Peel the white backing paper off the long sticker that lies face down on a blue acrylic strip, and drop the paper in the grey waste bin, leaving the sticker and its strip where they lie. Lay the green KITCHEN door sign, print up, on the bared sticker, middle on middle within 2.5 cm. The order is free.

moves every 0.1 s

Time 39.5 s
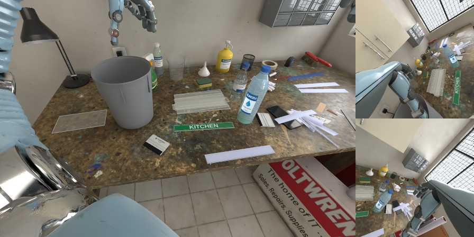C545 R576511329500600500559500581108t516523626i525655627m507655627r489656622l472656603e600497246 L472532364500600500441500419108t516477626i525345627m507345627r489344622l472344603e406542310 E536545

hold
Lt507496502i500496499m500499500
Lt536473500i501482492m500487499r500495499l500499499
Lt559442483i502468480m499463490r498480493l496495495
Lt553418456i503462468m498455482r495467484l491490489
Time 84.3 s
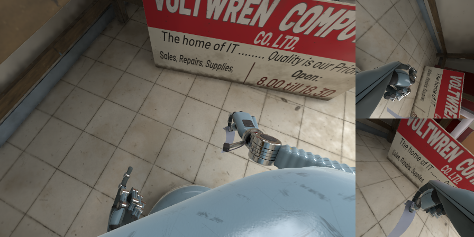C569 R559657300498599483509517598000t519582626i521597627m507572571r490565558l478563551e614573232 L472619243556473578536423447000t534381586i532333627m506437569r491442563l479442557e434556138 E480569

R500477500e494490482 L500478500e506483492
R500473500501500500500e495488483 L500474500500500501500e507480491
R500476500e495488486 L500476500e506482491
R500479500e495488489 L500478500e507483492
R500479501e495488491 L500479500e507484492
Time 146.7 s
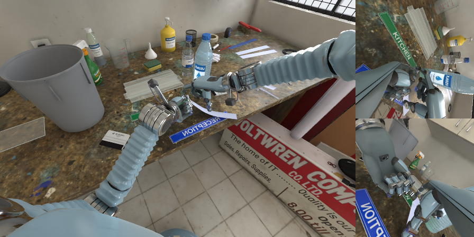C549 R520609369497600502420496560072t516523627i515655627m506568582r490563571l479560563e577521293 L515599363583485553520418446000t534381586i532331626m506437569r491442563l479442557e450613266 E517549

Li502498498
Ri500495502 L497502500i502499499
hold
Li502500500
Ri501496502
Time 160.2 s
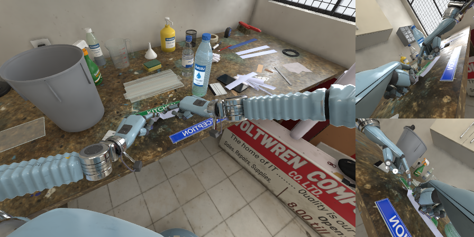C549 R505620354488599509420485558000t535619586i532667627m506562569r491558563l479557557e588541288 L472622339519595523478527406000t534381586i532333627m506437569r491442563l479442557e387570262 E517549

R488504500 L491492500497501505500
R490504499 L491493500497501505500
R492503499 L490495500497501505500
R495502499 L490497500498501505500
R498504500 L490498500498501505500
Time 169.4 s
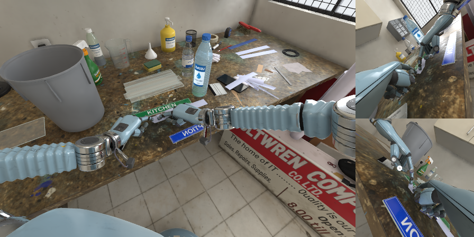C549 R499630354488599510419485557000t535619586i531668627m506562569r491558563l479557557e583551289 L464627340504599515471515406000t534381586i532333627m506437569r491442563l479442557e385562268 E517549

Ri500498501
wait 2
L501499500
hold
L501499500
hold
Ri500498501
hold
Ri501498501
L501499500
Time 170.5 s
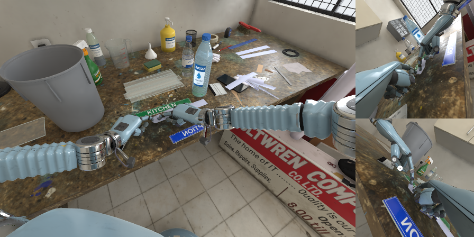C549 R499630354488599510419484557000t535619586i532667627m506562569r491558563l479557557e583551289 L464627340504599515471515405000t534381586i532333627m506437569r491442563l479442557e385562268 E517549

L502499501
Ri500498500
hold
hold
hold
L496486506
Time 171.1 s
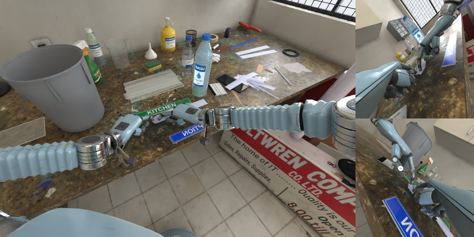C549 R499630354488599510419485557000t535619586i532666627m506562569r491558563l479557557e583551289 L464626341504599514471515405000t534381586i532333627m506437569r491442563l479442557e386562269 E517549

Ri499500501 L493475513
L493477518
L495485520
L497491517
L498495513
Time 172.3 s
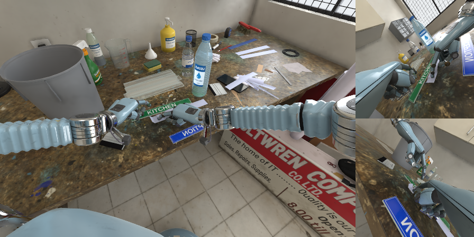C549 R499630354488599510419485557000t535619586i532667627m506562569r491558563l479557557e583551289 L461616351504599515471515405000t534384591i530335628m506437569r491442563l479442557e385552274 E517549

Lt487577538i488507499m501496508r500497506l501499502
Ri500498501 Lt485572523i491507499m501498508l501498505
Lt488553504i494505499m500497507
Lt493526497i497503500m500497505r500499502l500498503
Ri501498501 Lt497513497r500499502l501499501
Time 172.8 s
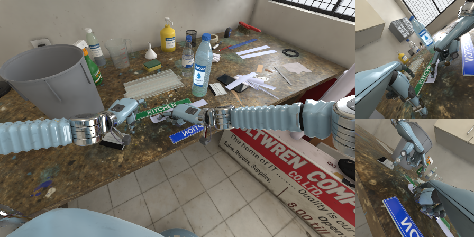C549 R499630354488599510419484557000t535619586i532667627m506562569r491558563l479557557e583551289 L461616351504599515471515405064t518470629i517345627m507433580r491439569l479440562e385552274 E517549

Ll501499501
L500500501500501500500r499499501
Ri500499500 L504497505499505501500r499499501
L508494510498509501500
L511492513498512501500r500499501
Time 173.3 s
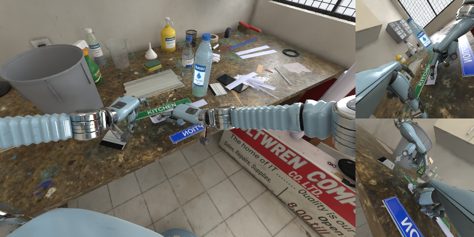C549 R499630354488599510419485557000t535619586i532666627m506562569r491558563l479557557e584551289 L463615353504599513464513408073t516477627i516345627m507431582r490438571l479439563e386549277 E517549

L511493513498512501500
Ri499499501 L511495513498512501500
L511497513498512501500
L513500513498512500500
L514503514498511500500
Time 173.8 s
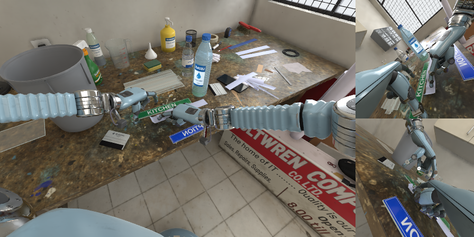C549 R499630354488599510419485557000t535619586i532667627m506562569r491558563l479557557e583551289 L469614360505600508444509418073t516477627i516345627m507431582r491437571l479439563e389543285 E517549

L515507514498511500500
L517511513499510500500
L516513512500506501500
L514514510
L511512507500500500500
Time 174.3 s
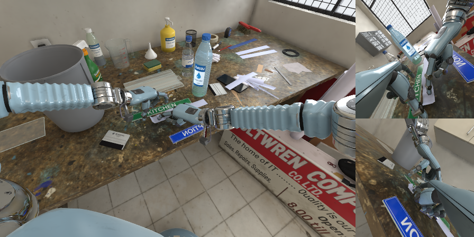C549 R499630354488599510419485557000t535619586i532667627m506562569r491558563l479557557e583551289 L478620367505600505433507426073t516477627i516345627m507431582r491437571l479439563e396546295 E517549

L508508505
L504504503
hold
hold
hold
Ri500499501
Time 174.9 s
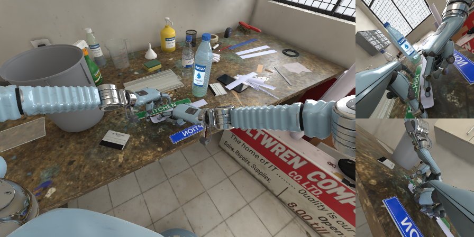C549 R499630354488599510419485557000t535619586i532667627m506562569r491558563l479557557e583551289 L480622369505600505433507426073t516477627i516345627m507431582r491437571l479439563e398549297 E517549

hold
hold
hold
hold
hold
hold
hold
hold
hold
hold
hold
hold
hold
Ri500498501
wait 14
Ri500499500
hold
hold
Ri500499501
hold
L500499499
L497493496503503497500
L494486491507506492500
L495485489509508490500
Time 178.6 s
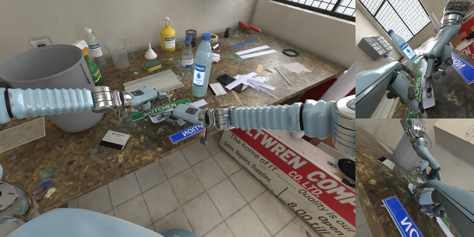C549 R499630354488599510419485557000t535619586i532667627m506562569r491558563l479557557e583551289 L479618367513599511430517431073t516477627i516345627m507431582r491437571l479439563e395548294 E517549

R500500499 L500488492509508490500
L506494498508507491500
L511500503507506493500
L513503506505504495500
L513504506
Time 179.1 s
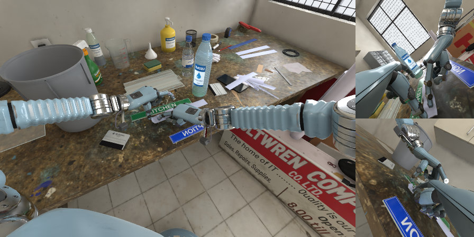C549 R499630354488599510419485557000t535619586i532667627m506562569r491558563l479557557e584551289 L484617368527594521426534442073t516477627i516345627m507431582r491437571l479439563e394554291 E517549

L509503504
L503501501500500500500
hold
hold
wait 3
L500501500
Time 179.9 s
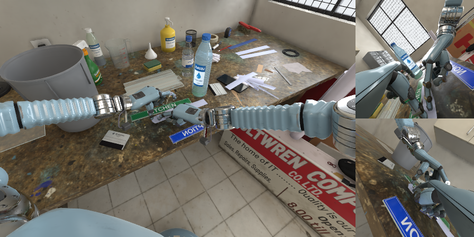C549 R499630354488599510419485557000t535619586i532667627m506562569r491558563l479557557e584551289 L485617368527594521426534442073t516477627i516345627m507431582r491437571l479439563e396556292 E517549

L501502500
L501502500
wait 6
Ri500500501 L500500500
L500501500
Ri500499501
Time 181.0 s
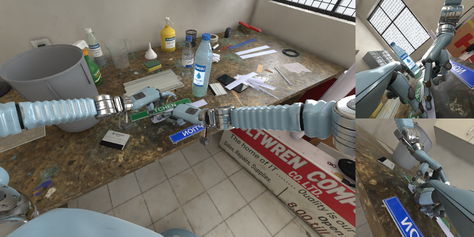C549 R499630354488599510419485557000t535619586i532668627m506562569r491558563l479557557e584551289 L485618368527594521426535442073t516477627i516345627m507431582r491437571l479439563e396557292 E517549

hold
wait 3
Ri500498500
hold
hold
L501501500
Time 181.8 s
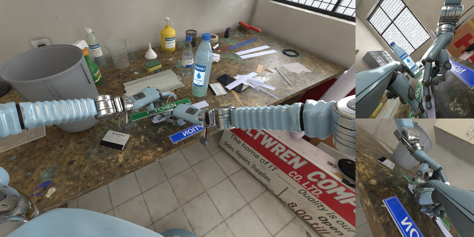C549 R499630354488599509419485557000t535619586i532666627m506562569r491558563l479557557e584551289 L485618368527594521426534442073t516477627i516345627m507431582r491437571l479439563e396557292 E517549

hold
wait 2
Ri499499501
hold
hold
Ri500499501
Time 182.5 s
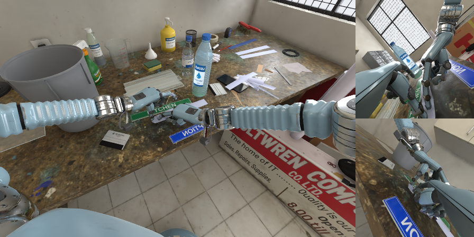C549 R499630354488599510419485557000t535619586i531666627m506562569r491558563l479557557e584551289 L485619369527594521426534442073t516477627i516345627m507431582r491437571l479439563e396557292 E517549

L500501500
hold
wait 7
Ri501499501
hold
hold
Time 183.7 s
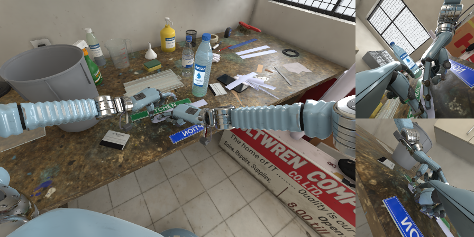C549 R499630354488599510419485557000t535619586i532667627m506562569r491558563l479557557e584551289 L485619369527594521426534442073t516477627i516345627m507431582r491437571l479439563e396557292 E517549

hold
hold
hold
Ri499499500
hold
hold
hold
Ri500498501
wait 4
Ri500499501
hold
hold
hold
Ri500499500
hold
hold
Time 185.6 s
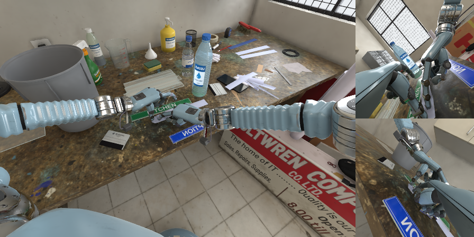C549 R499630354488599510419485557000t535619586i532666627m506562569r491558563l479557557e584551289 L485619369527594521426534442073t516477627i516345627m507431582r491437571l479439563e396557292 E517549

L500497499
L499496499
Ri500500501 L498497499
L498499498
L499501498
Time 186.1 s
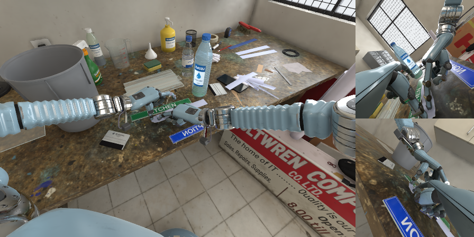C549 R499630354488599509419485557000t535619586i532668627m506562569r491558563l479557557e583551289 L485618368527594521426534442073t516477627i516345627m507431582r491437571l479439563e396556292 E517549

L500501499
L501501500t500500499
Ri499498501
hold
hold
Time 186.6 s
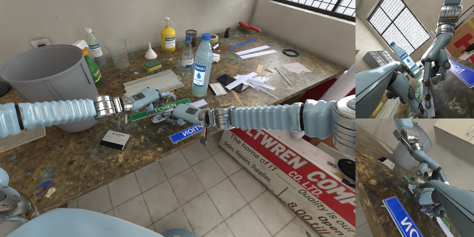C549 R499630354488599510419485557000t535619586i531667627m506562569r491558563l479557557e584551289 L485618368527594521426535442070t517475627i516345627m507431582r491437571l479439563e396557292 E517549

hold
L500500500
L500501500
Ri500498501
hold
Ri501499500
hold
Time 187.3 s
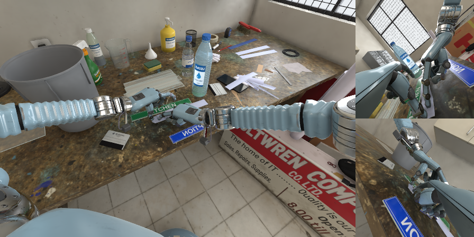C549 R499630354488599510419485557000t535619586i532666627m506562569r491558563l479557557e584551289 L485619368527594521426534442070t517474627i516345627m507431582r491437571l479439563e396557292 E517549

hold
hold
Ri500499501
hold
hold
L501500500
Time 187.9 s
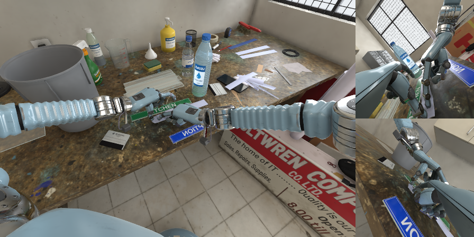C549 R499630354488599510419485557000t535619586i532667627m506562569r491558563l479557557e584551289 L485619368527594521426534442070t517474627i516345627m507431582r491437571l479439563e396557292 E517549

hold
hold
Ri499499501
hold
hold
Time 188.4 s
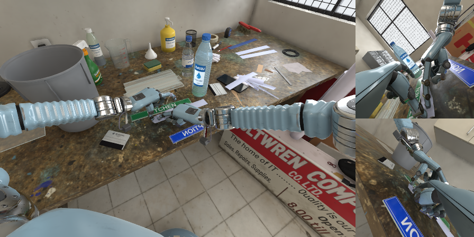C549 R499630354488599510419485557000t535619586i532667627m506562569r491558563l479557557e584551289 L485619368527594521426534442070t517474627i516345627m507431582r491437571l479439563e396557292 E517549

L501499501
L502499501
hold
hold
hold
Ri500498500 L501499500
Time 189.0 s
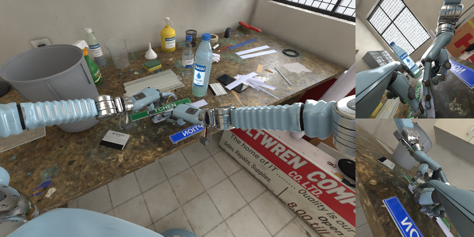C549 R499630354488599510419485557000t535619586i531667627m506562569r491558563l479557557e584551289 L485619369527594521426534442070t517474627i516345627m507431582r491437571l479439563e396557292 E517549

L502499501
L502499501
hold
Ri501500501
hold
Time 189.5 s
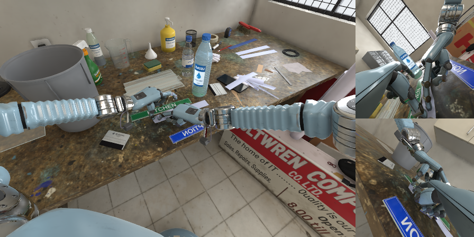C549 R499630354488599510419485557000t535619586i532666627m506562569r491558563l479557557e584551289 L486618369527594521426534442070t517474627i516345627m507431582r491437571l479439563e397557293 E517549

hold
hold
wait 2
L502499500
Ri499499501 L503499501
hold
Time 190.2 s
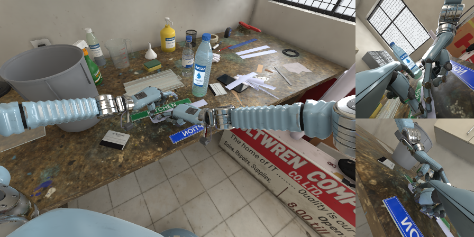C549 R499630354488599510419485557000t535619586i532667627m506562569r491558563l479557557e584551289 L486618369527594521426535442070t517474627i516345627m507431582r491437571l479439563e397557293 E517549

hold
hold
Ri500498500 L502499500
L503499501
hold
hold
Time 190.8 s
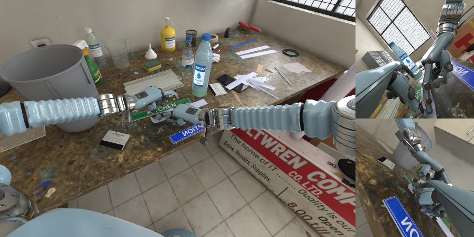C549 R499630354488599510419485557000t535619586i532666627m506562569r491558563l479557557e584551289 L487618370527594521426534442070t517474627i516345627m507431582r491437571l479439563e397557293 E517549

hold
Ri500499501 L501499501
L503499501
hold
Ri500499501
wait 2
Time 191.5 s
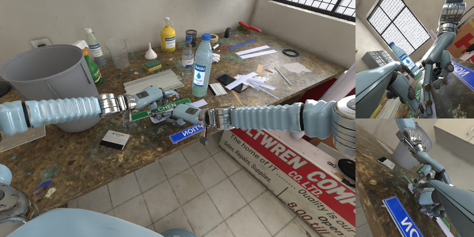C549 R499630354488599510419485557000t535619586i532667627m506562569r491558563l479557557e584551289 L488618370527594521426534442070t517474627i516345627m507431582r491437571l479439563e398557294 E517549

R500499500 L496494500
R500497500 L492488500
R500493500 L491485499
R500491499i500501500 L493486499
R501488499 L496487499
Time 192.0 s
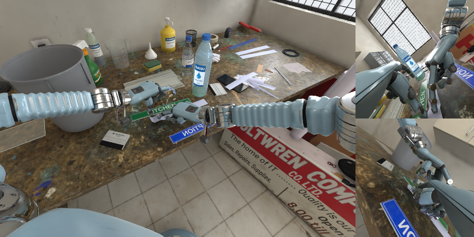C549 R499627354488599509419485557000t535619586i532667628m506562569r491558563l479557557e584548289 L484612370527594521426535442070t517474627i516345627m507431582r491437571l479439563e395551293 E517549

R501485500 L498489499
R500484500 L499491499
R499487499 L499494500
R500492500 L500496500
hold
